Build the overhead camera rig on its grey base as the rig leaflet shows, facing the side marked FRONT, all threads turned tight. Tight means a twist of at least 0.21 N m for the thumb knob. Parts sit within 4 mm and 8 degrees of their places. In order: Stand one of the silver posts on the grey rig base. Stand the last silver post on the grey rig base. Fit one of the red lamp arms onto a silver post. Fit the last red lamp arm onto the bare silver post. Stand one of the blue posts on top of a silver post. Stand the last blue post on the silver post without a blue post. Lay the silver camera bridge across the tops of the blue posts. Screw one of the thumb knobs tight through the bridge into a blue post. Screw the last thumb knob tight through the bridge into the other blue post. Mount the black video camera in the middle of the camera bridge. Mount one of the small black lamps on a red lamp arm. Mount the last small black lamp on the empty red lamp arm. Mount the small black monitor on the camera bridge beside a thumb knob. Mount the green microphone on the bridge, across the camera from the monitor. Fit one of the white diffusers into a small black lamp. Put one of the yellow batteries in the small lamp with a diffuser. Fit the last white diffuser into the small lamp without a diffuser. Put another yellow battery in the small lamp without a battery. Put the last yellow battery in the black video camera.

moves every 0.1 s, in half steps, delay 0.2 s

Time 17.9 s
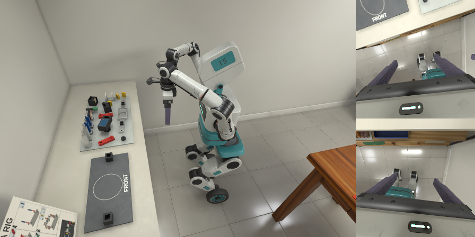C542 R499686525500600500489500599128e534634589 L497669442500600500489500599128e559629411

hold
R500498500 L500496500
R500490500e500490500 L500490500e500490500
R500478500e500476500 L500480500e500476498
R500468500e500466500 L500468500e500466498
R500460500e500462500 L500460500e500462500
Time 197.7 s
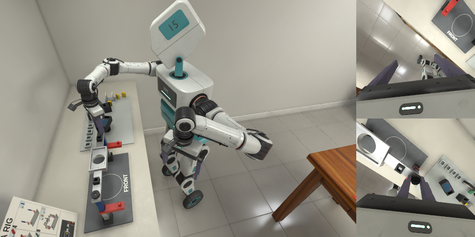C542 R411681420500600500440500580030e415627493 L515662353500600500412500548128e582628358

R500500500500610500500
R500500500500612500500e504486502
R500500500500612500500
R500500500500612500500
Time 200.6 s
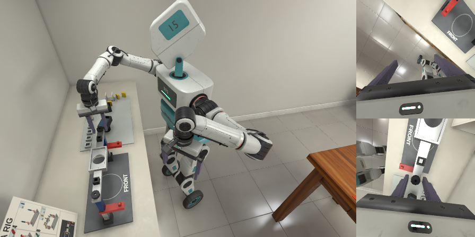C542 R411681420500600500407500464048e421611494 L515662353500600500412500548128e582628358

R500500500500390500500
R500500500500390500500
R500500500500388500500
R500500500500388500500
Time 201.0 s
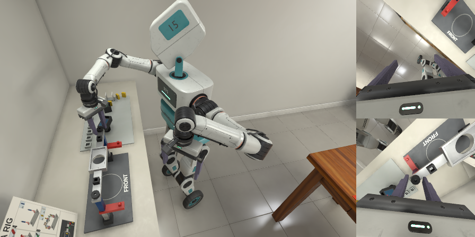C542 R411681420500600500459500409048e419615494 L515662353500600500412500548128e582628358

R500502500500388500500
R500500500500390500500
R500500500500390500500
R500500500500388500500
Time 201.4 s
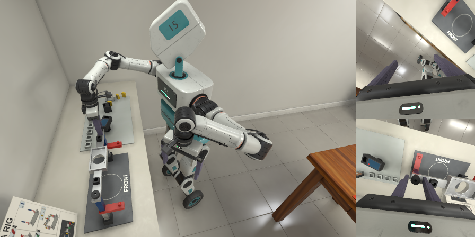C542 R411681420500600500542500409048e417618494 L515662353500600500412500548128e582628358

R500500500500388500500e498506500
R500500500500390500500
R500500500500390500500
R500500500500390500500
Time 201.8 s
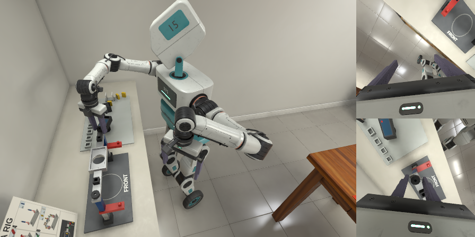C542 R411681420500600501596500472048e416621494 L515662353500600500412500548128e582628358

R500500500500388500500
R500500500500388498500
R500500500500390498500
R500502500500390500500
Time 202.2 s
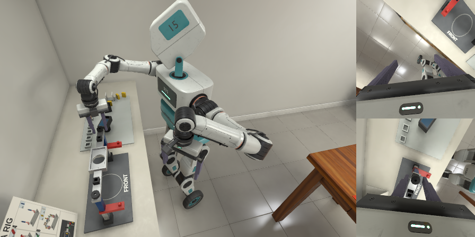C542 R411681420499600500584500554048e416623494 L515662353500600500412500548128e582628358

R500500500500388500500
R500500500500388500500
R500500500500390500500e500500498
R498500500500390502500
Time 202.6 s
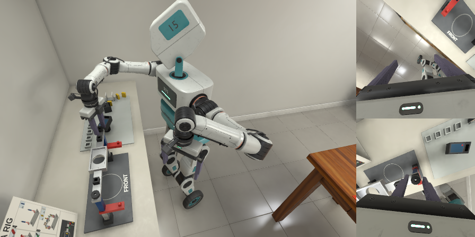C542 R411681420500600500514500599048e415626494 L515662353500600500412500548128e582628358

R500500500500390502475
R500502500502388500500
R500500500502396500500
R500500500500436500500
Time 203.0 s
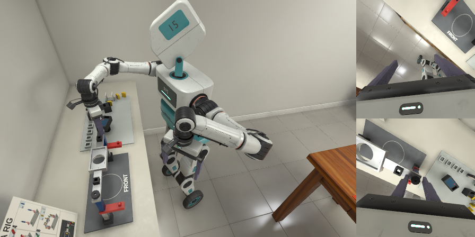C542 R411681420499600500435500576048e415627494 L515662353500600500412500548128e582628358

R500500500
R500500500500498500500
R500500500500500500492
hold
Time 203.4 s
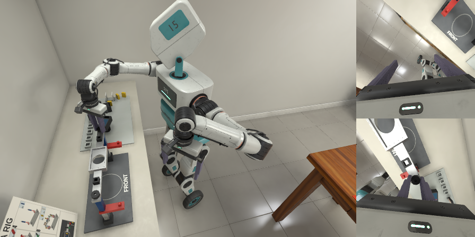C542 R411681420500600500406500535030e414628493 L515662353500600500412500548128e582628358

hold
R500500500500548500500
R500500500500596500500
R500500500500610500500
R500500500500610500500
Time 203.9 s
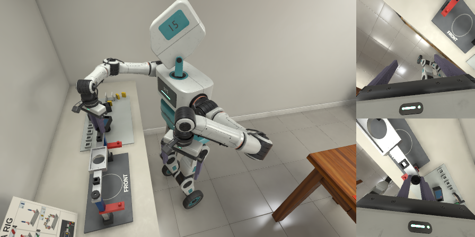C542 R411681420500600500418500558030e415628493 L515662353500600500412500548128e582628358

R500500500500610500500
R500500500500612500500
R500500500500612500500e504484502
R500500500500612500500
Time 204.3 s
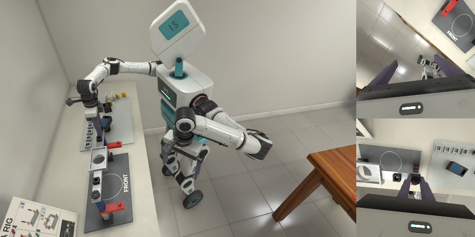C542 R411681420500600500489500599030e415626493 L515662353500600500412500548128e582628358

R500500500500612500500
R500500500500610500500
R500500500500610500500
R500500500500612500500
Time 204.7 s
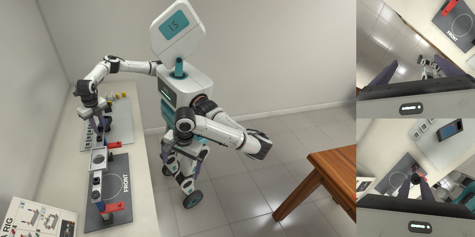C542 R411681420500600500568500573030e416624494 L515662353500600500412500548128e582628358

R500500500500612500500
R500500500500610502500
R500500500500610502500
R500500500500612500500
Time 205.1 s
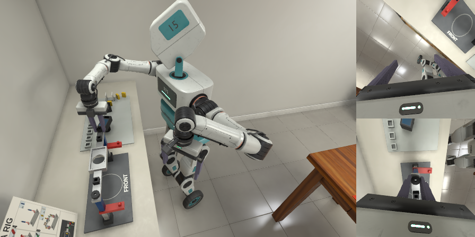C542 R411681420500600500600500497030e416622494 L515662353500600500412500548128e582628358

R500500500500612500500
R500500500500612500500e506482502
R500500500500612500500
R500500500500610500500
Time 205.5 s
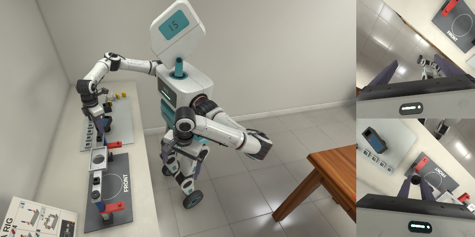C542 R411681420500600500563500422030e417620494 L515662353500600500412500548128e582628358

R500500500500610500500
R500500500500612500500
R500500500500612500500
R500500500500610500518
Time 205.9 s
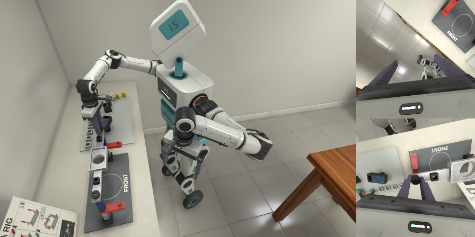C542 R411681420500600500483500401030e418616495 L515662353500600500412500548128e582628358

R500500500500610500500
R500500500500604500500e512480496
R500500500500564500500
R500498500500522500500
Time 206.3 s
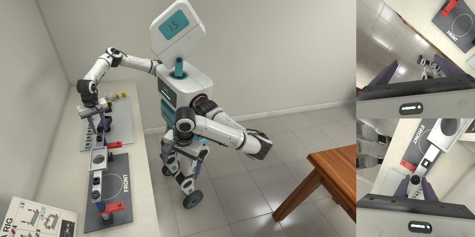C542 R411681420500600500415500447048e419613495 L515662353500600500412500548128e582628358

hold
R500500500
hold
hold
R500500500500452500500
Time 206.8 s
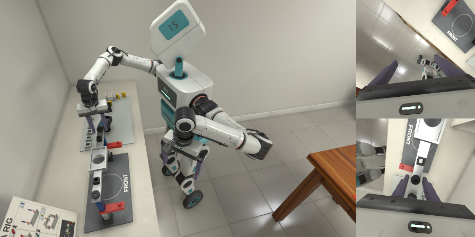C542 R411681420500600500406500465048e421611494 L515662353500600500412500548128e582628358

R500498500500404500500
R500498500500390500500
R498500500500390500500
R500502500500388500500
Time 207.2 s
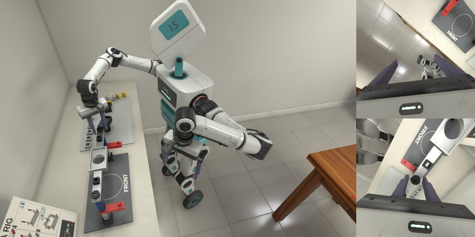C542 R411681420500600500433500426048e420613494 L515662353500600500412500548128e582628358

R500500500500388500500
R500500500500390500500
R500500500500390500500
R500500500500388500500
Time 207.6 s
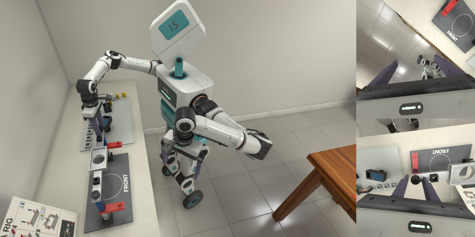C542 R411681420500600500511500401048e418617494 L515662353500600500412500548128e582628358

R500500500500388500500
R500500500500390500500
R500500500500390500500e498504500
R500500500500388500500
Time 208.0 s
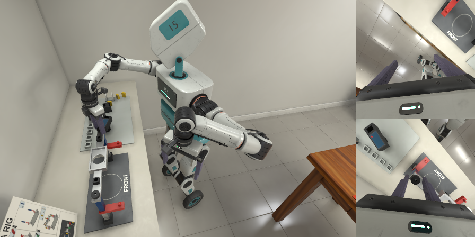C542 R411681420500600500583500444048e417620494 L515662353500600500412500548128e582628358

R500500500500388500500
R500500500500388500500
R500500500500388500500
R500500500500390500500
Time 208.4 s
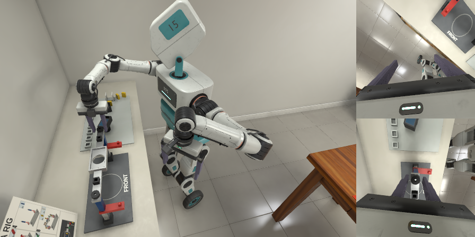C542 R411681420500600500597500525048e416622494 L515662353500600500412500548128e582628358

R500500500500390500500
R500502500502388500500
R500500500500388500500
R500500500500390500500
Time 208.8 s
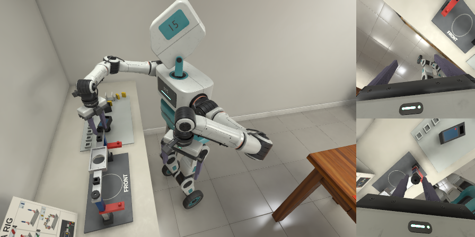C542 R411681420500600500544500590048e415624494 L515662353500600500412500548128e582628358

R500500500500390500500
R500500500502388500500
R500500500502388500476
R500500500500388500500
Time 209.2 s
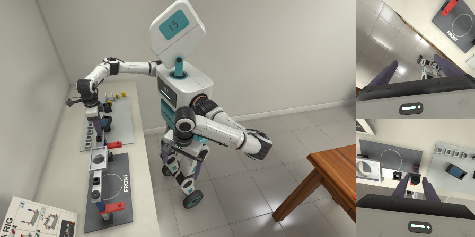C542 R411681420500600500461500592048e415627494 L515662353500600500412500548128e582628358

R500500500500396500500
R500500500500436500500
hold
hold
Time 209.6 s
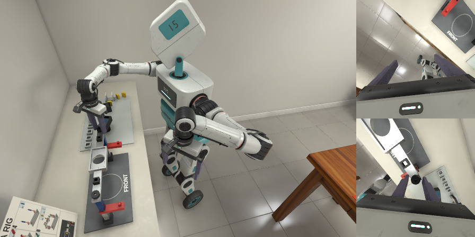C542 R411680420500600500407500538036e414628493 L515662353500600500412500548128e582628358

hold
hold
R500500500500500500490
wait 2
R500500500500546500500e502490502
R500502500500594500500
R500502500500610500500
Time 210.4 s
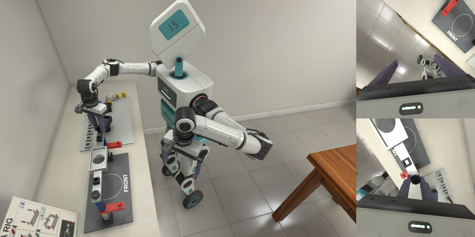C542 R411680420500600500406500534031e414628493 L515662353500600500412500548128e582628358

R500502500500610500500
R500502500500610500500
R500502500500610500500
R500502500500610500500
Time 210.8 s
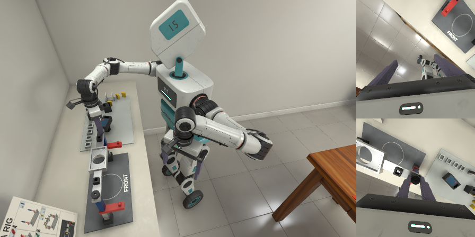C542 R411681420500600500457500590031e415626493 L515662353500600500412500548128e582628358

R500500500500610500500
R500500500500610500500
R500500500500610500500e504486502
R500500500500610500500
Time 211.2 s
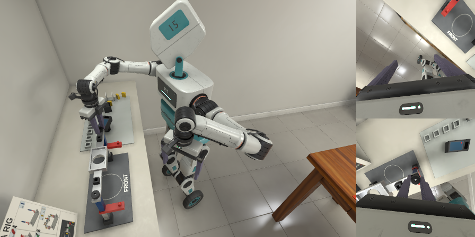C542 R411681420500600500539500592031e415625494 L515662353500600500412500548128e582628358

R500502500500610500500
R500502500500610500500
R500502500500610500500
R500502500500610500500
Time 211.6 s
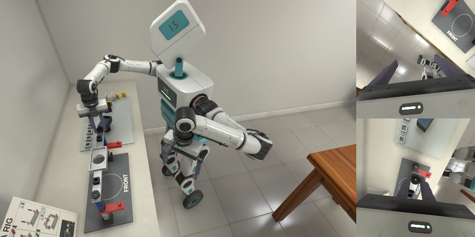C542 R411681420500600500595500532031e416623494 L515662353500600500412500548128e582628358

R500502500500610500500
R500502500500610500500
R500502500500610500500e506484502
R500500500500610500500
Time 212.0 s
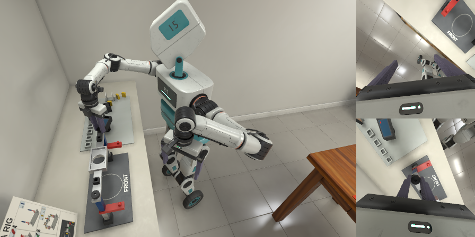C542 R411681420500600500587500450031e416621494 L515662353500600500412500548128e582628358

R500500500500610500500
R500500500500608500500
R500500500500610500500
R500500500500610500500
